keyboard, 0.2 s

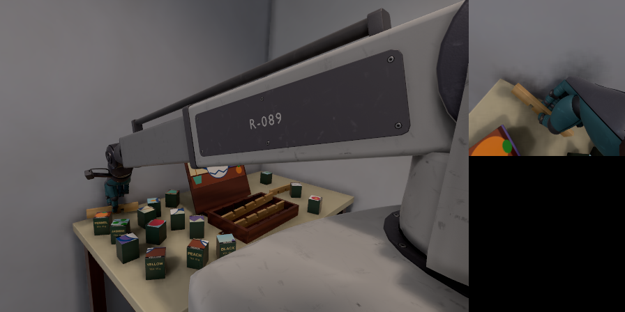R -386 367 790, 0 100 -1, -57 1 82, 4, tips 15 37 122, 24 57 122, 6 55 123, -8 28 68, -16 31 59. Base. Camera 390, 1 22 98, 100 -4 0

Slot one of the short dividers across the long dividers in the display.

> d4 r30 e1 x4 ring 0 1 -2
